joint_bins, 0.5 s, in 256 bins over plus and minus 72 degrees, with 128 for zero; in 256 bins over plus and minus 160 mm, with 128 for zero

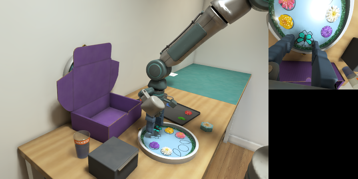R joints -15 28 111 6 40 8, 517 145 868, 0 7 -100, -3 100 7, 56. Torso joints 110. Base. Camera 162 686 1292, 60 -71 -37, -75 -66 5

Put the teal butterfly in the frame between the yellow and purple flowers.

127 128 128 127 128 129 148 128 128 128 128
